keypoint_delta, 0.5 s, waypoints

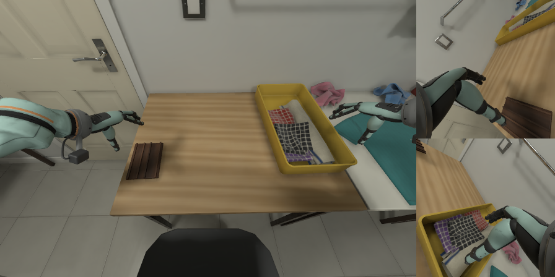R 398 332 281, -4 100 9, -43 -10 90, 81, tips 13 -9 104, 18 86 105, 3 88 105. L -230 347 267, 8 99 15, -50 17 -85, 81, tips 12 9 104, 18 -89 104, 3 -88 106. Base. Head 0 46. Camera 549, 0 81 59, 100 0 0

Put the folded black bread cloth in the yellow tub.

R500499498499500500499500500t500498500i500503499m500501500 L500500500500500500500499500t500501500i500499500m500499500 B500500500
